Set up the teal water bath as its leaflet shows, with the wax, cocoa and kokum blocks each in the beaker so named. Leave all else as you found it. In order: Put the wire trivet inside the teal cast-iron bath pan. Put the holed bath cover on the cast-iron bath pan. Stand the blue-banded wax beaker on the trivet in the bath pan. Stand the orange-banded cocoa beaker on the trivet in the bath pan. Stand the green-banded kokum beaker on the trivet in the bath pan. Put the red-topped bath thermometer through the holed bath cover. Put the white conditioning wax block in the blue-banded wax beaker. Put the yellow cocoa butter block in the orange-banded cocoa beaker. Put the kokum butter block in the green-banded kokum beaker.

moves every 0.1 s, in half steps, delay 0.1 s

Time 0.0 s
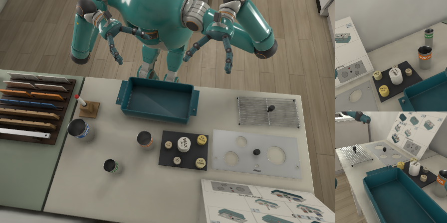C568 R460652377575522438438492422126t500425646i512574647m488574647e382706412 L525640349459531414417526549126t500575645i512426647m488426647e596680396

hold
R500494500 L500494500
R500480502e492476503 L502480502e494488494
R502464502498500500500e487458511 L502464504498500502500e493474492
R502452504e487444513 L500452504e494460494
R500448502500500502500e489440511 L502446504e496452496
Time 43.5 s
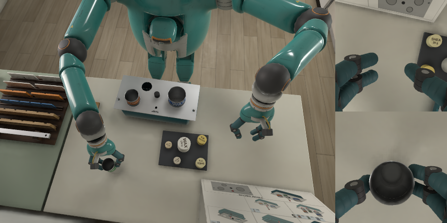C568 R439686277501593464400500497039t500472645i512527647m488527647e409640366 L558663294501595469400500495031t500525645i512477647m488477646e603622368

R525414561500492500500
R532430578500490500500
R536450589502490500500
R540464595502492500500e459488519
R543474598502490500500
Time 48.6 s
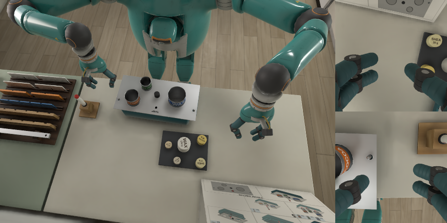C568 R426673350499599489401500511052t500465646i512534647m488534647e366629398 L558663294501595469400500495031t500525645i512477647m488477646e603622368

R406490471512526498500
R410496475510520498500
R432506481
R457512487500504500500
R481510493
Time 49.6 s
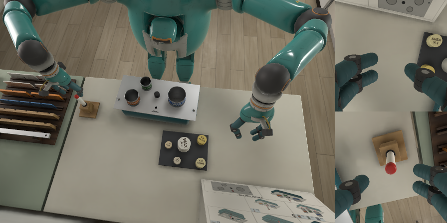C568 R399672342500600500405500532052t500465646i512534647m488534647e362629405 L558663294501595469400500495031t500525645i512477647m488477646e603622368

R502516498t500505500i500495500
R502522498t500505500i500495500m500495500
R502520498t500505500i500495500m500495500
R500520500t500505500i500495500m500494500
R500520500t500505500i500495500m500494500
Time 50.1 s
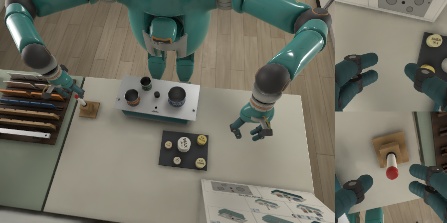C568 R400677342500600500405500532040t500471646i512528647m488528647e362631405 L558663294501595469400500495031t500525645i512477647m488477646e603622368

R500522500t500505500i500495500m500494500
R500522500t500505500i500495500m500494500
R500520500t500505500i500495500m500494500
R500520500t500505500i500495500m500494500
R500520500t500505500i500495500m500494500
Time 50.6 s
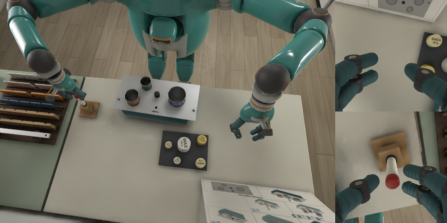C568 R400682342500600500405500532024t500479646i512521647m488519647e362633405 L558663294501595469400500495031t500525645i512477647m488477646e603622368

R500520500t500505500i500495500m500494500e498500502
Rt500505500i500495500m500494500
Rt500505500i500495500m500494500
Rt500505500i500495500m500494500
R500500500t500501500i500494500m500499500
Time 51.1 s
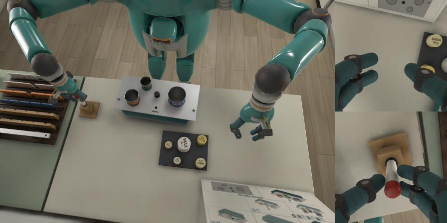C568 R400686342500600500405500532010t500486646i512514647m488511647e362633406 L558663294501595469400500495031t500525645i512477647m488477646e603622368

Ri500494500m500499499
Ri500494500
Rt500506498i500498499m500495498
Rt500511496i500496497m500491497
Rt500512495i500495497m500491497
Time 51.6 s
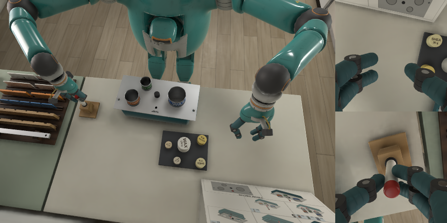C568 R400686342500600500405500532007t500486646i512509647m488510647e362633406 L558663294501595469400500495031t500525645i512477647m488477646e603622368

Ri500494497
R500496500m500491497
R500474500t500509496i500493497
R500450500
R500438500
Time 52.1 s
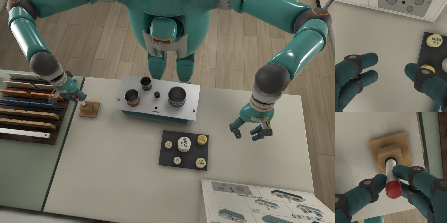C568 R400684342500600500405500532005t500487645i512510647m488510647e362632405 L558663294501595469400500495031t500525645i512477647m488477646e603623368

R502440498
R515452491500498500500t500510496m500491496
R532466484500496500500
R556474474500488500500
R577476465500480500500i500493497e544486440
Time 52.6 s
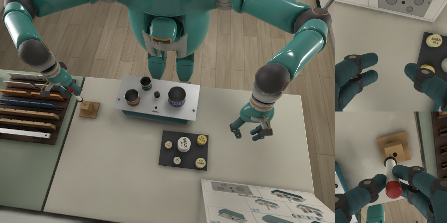C568 R404669340500600500405500530005t500487645i512510647m488509647e366628399 L558663294501595469400500495031t500525645i512477647m488477646e603623368

R588478457500474500500e556476434
R594480456500472500500e562480433
R594486458500470500500e566482436
R595484460500470500500e569476442
R597484471500470500500e569478450
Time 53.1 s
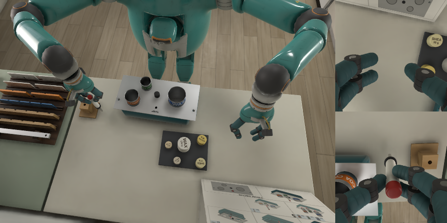C568 R429664328500600500400500505005t500487645i512509646m488509647e383622381 L558663294501595469400500495031t500525645i512477647m488477646e603622368

R601494487500468500500
R602496505498468498500
R601500521500470498500
R598504530500470500500
R599506532500470500500
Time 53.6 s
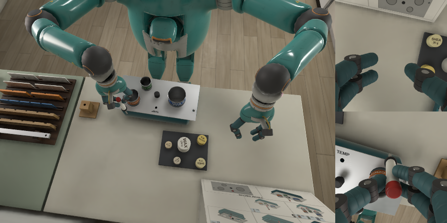C568 R456663329500600500403500476005t500487645i512509646m488509647e400621371 L558663294501595469400500495031t500525645i512477647m488477646e603622368

R596510530500476498500
R590512529500484498500
R569516523500490500500e546498486
R545518515
R521512506
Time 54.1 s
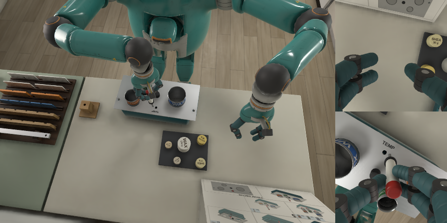C568 R479666336500600500408500460005t500487645i512509646m488509647e413621366 L558663294501595469400500495031t500525645i512477647m488477646e603622369

hold
hold
hold
R500510498501500504500
R502520498500500510500
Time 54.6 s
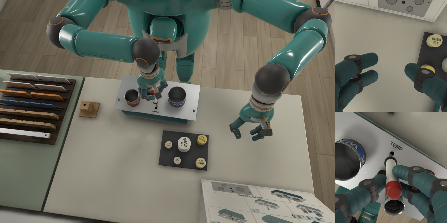C568 R480667336500600500408500460005t500487645i512509646m488509647e413622366 L558663294501595469400500495031t500525645i512477647m488477646e603622368

R502530498
R502534500501500504500
R500542500
R500544500
R500538500
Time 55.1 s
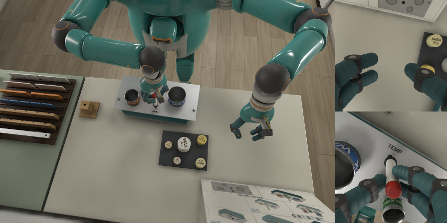C568 R480675336495600501408495460005t500487645i512509646m488509647e416625365 L558663294501595469400500495031t500525645i512477647m488477646e603622368

R500528500
R500514502
hold
R500500500
hold
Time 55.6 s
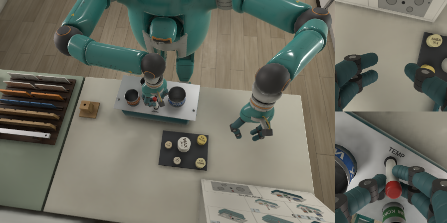C568 R480681336495600501408495460005t500487645i512509646m488509647e415629365 L558663294501595469400500495031t500525645i512477647m488477646e603622368

Rt500508497i500494498m500493498 L498500500t500504500i500495500m500495500
Rt500503499i500498499m500498499 L490500502t500513500i500487500m500487500
R500498498t500499500i500501500m500501500 L478502502500502500500t500521500i500479500m500479500
R500496498t500498500i500502500m500502500 L458518503500506500500i500482500m500482500
R500492500t500497500i500503500m500503500 L442536504500512500500
R500474500t500496500i500504500m500504500 L432552506500516500500
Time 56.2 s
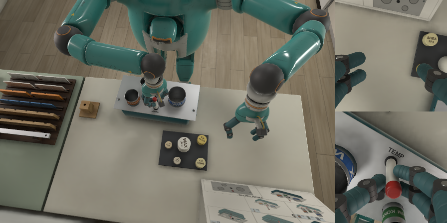C568 R480681336495600501408495460008t500486646i512511647m488511647e415629365 L553664294501595469400500497067t500543645i512459647m488459647e601623367

R498454500t500493500i500510500m500511499 L426558507500520500500
R490454504t500495500i500508500m500508499 L422560507500522500500
R477464508498502500500i500505500 L418558508500522500500
R448472515496510499500m500501500 L414550507498520500500
R421472524491516495500 L414544507498520500500
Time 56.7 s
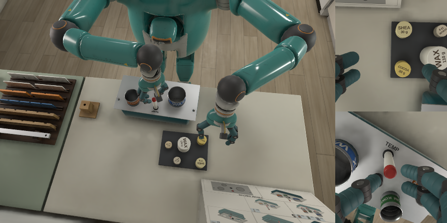C568 R477671337495600499408495461024t500479646i512520647m488520646e410623367 L530681296495595470401500517075t500546645i512454647m488454646e591632358

R401478529489522494500e394484546 L414542507500520500500
R396482532485524496500 L420544508500516500500e449518476
R394484532485526496500 L438540506500510502500
R394484534485528496500 L462532502
R394488534486528498500 L484524503500500500500
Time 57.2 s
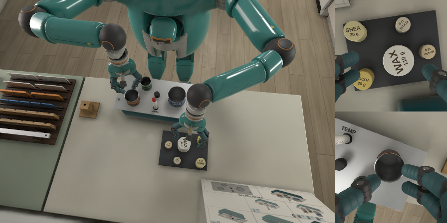C568 R453666344498599489402495480024t500479646i512520647m488520647e387620379 L511691298491595470405500530075t500546645i512454647m488454646e581636353

R396486532484528499500 L496508501
R396486532484526501500
R396490532486526500500 L500498500
R396494532488524500500
R403496529490518502500
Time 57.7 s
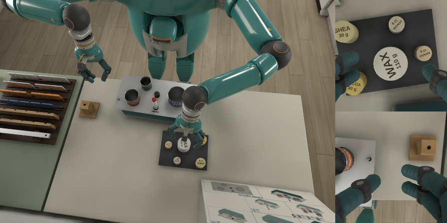C568 R421662353494596474400496509024t500479646i512520647m488520647e362617412 L509694298491595470405500530075t500546645i512454647m488454646e579638352

R427504523494510503500
R452512514
R477510506500500500500
hold
R500500500
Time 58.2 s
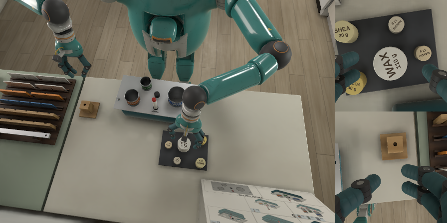C568 R407664358491595470401496515024t500479646i512520647m488520647e357616425 L509694298491595470405500530075t500546645i512454647m488454646e579638352

L500500500
L500504500t500495500i500504499m500505500
L500524498
L500544498t500495500i500505500m500505500
L500552498t500495500i500505500m500505500
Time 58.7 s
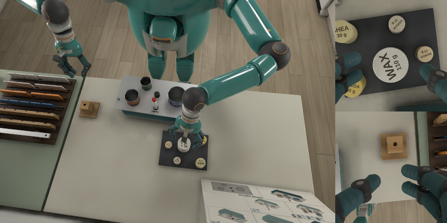C568 R407664358491595470401495515024t500479646i512520647m488520647e357616425 L509699298491595470405500530066t500542645i512458646m488459646e579640352

L500544500t500495500i500505500m500505500
L500528500t500495500i500505500m500505500
Lt500495500i500505500m500505500
Lt500495500i500505500m500505500
Lt500495500i500505500m500505500
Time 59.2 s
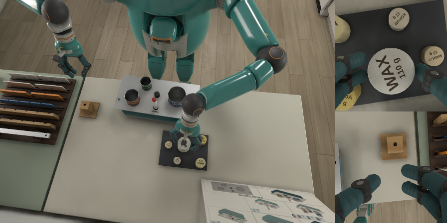C568 R407664358491595470401495515024t500479646i512520647m488520647e357616425 L509705297491595470405500530052t500535645i512465646m488466646e578643353

Lt500495500i500505500m500505500
Lt500501500i500505500m500505500
Li500505500m500499500
Lt500496500i500501500m500502500
Lt500490498i500502499m500504499
Lt500486497i500505499m500508498
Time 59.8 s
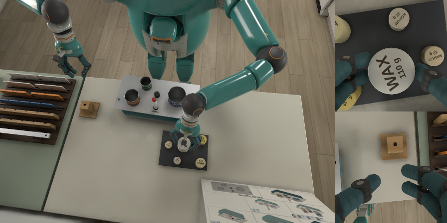C568 R407664358491595470401495515024t500479646i512520647m488520647e357616425 L509705297491595470405500530047t500533646i512469647m488469647e578643352

Li500507498
Li500509498m500510498
L500494500
L498472502500502500500
L499446506i500508499
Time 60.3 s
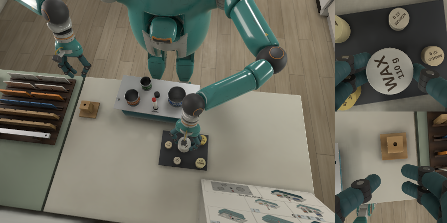C568 R407664358491595470401495515024t500479646i512520647m488520647e357616425 L509704298491595470405500530044t500531645i512469646m488469646e579642352

L497422521500506500500
L497410539500510500500
L495410554500512500500
L493418564500512500500
L490424575500512500500
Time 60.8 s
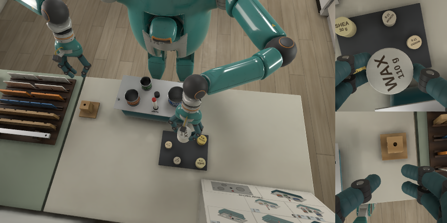C568 R407664358491595470401495515024t500479646i512520647m488520647e357616425 L508682307488595471407500537044t500531645i512469646m488469646e583631354

L490434583502512498500
L489454591502512498500
L486474598500512500500
L487494600500510500500
L488508593502508500500
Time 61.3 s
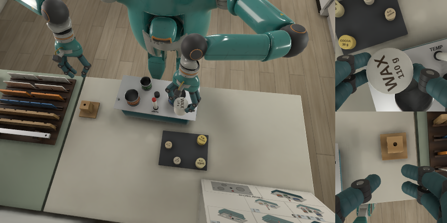C568 R407664358491595470401495515024t500479646i512520647m488520647e357616425 L504669331485595472412500547044t500531645i512469646m488469646e586624357

L490518571502506500500e495496497
L492522546e495500497
L496516523
hold
hold
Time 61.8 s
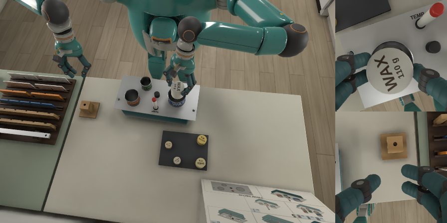C568 R407663358491595470401495515024t500479646i512520647m488520647e357616425 L502673345484595473414500550044t500531645i512469646m488469646e585624356

hold
L498506498
L496514499
L496524501
L498530500
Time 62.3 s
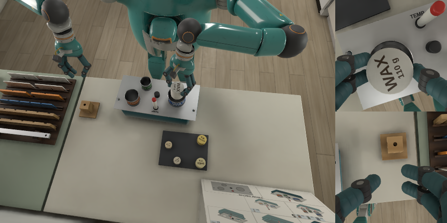C568 R407664358491595470401495515024t500479646i512520647m488520647e357616425 L501675345484595473414500550044t500531645i512469646m488469646e584626356

L500534500
L500532500
L500518502
L500506502
hold
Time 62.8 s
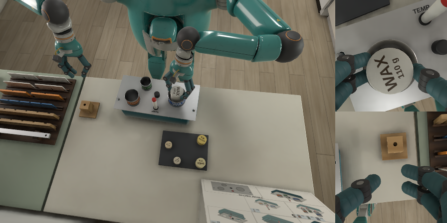C568 R407664358491595470401495515024t500479646i512520647m488520647e357616425 L501683345484595473414500550044t500531645i512469646m488469646e584630355

hold
Lt500495499i500504499m500505499
L500498498t500500499i500501500m500501500
L500496498t500501500i500498500m500498500
L500494500t500502500i500497500m500497500
L503486495t500503500i500496500m500496500
L510478486500498500500t500506500i500494500m500494500
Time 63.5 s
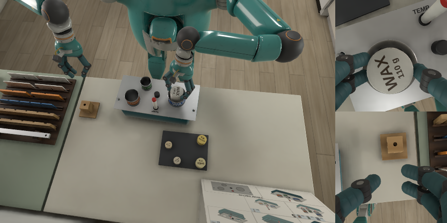C568 R407664358491595470401495515024t500479646i512520647m488520647e357616425 L501682345484595473414500550049t500533645i512467647m488467646e584630355

L525480465500494500500t500506500m500496500
L537488443500490500500m500497500
L545498429500484500500
L549504421500480500500
L549520421500480500500
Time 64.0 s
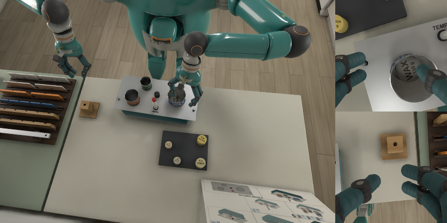C568 R407664358491595470401495515024t500479646i512520647m488520647e357616425 L509678334486595472410500544060t500539645i512462647m488462646e590628358

L548536425500480500500
L543550430500478500500
L541558434500478500500
L538564439498482500500e504524501
L535560443498484500500
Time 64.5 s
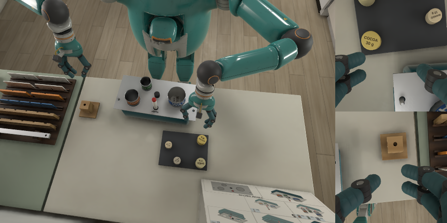C568 R407664358491595470401495515024t500479646i512520647m488520647e357616425 L523691312493595471403500524060t500539645i512462647m488462646e595635360

L525552457
L516542473500496500500
L508524488
hold
hold
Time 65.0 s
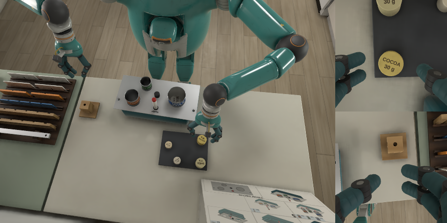C568 R407664358491595470401495515024t500479646i512520647m488520647e357616425 L528701304495595470402500518060t500539645i512462647m488462646e594639360

hold
hold
hold
L498520498t500495500i500505500m500505500
L497540496
L498548498i500505500m500505500
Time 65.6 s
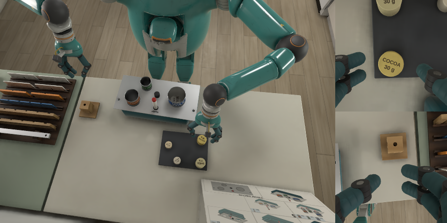C568 R407664358491595470401495515024t500479646i512520647m488520647e357616425 L528704304495595470402500518056t500537645i512464647m488464646e594642360

L500540498t500495500i500505500m500505500
L500524500i500505500m500505500
L500508500t500496500i500505500m500505500
Lt500496500i500505500m500505500
Lt500496500i500505500m500505500
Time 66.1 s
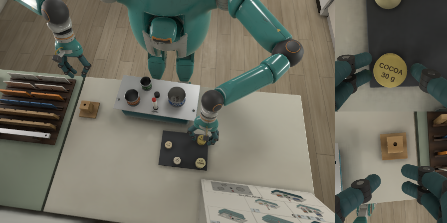C568 R407664358491595470401495515024t500479646i512520647m488520647e357616425 L528711303495595470402500518044t500532645i512470647m488470647e593644360

Lt500496500i500505500m500505500
Lt500496500i500505500m500505500
Lt500496500i500505500m500505500
Lt500499500i500505500m500501500
Li500501500m500501500
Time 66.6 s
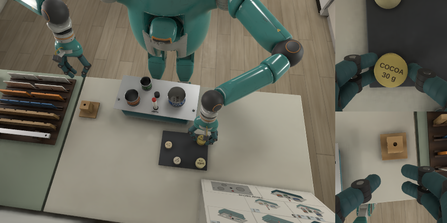C568 R407664358491595470401495515024t500479646i512520647m488520647e357616425 L528711303495595470402500518033t500527645i512478647m488476647e593644360

Lt500496499i500503499m500503499
L498498500t500492498i500504498m500506498
L496486501
L488470502i500505499
L466454506500506500500
L443446510500510500500i500505499
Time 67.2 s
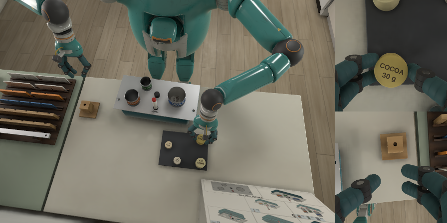C568 R407664358491595470401495515024t500479646i512520647m488520647e357616425 L526707304495595470402500518031t500526645i512478646m488477646e592642359

L425442513500518500500t500493498m500506499
L415440514500524500500
L411440515500526500500t500492498
L411440515500526500500i500506498
L411442515500526500500
